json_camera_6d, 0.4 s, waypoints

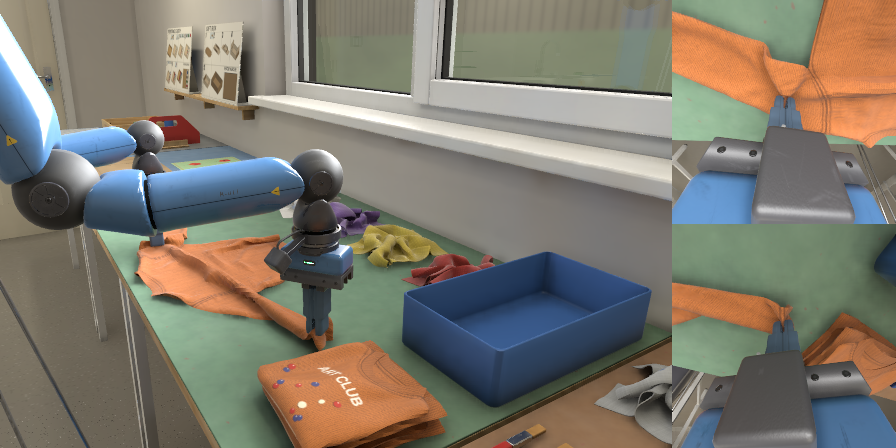R -28 148 795, 0 95 31, 93 12 -36, 4. L -397 34 1182, 0 95 32, 38 29 -88, 4. Base. Camera 1209, 0 -95 -32
{"right": {"position": [-0.028, 0.148, 0.795], "rotation": [0.379, -0.291, 0.878, 0.925, 0.119, -0.360], "gripper": 0.004}, "left": {"position": [-0.397, 0.034, 1.182], "rotation": [0.926, -0.122, 0.358, 0.379, 0.295, -0.877], "gripper": 0.004}, "base": [0.000, 0.000, 0.000]}

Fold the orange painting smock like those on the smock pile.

{"right": {"position": [-0.027, 0.148, 0.797], "rotation": [0.382, -0.291, 0.877, 0.924, 0.120, -0.363], "gripper": 0.001}, "left": {"position": [-0.397, 0.034, 1.182], "rotation": [0.925, -0.122, 0.359, 0.379, 0.294, -0.877], "gripper": 0.002}, "base": [0.000, 0.000, 0.000]}
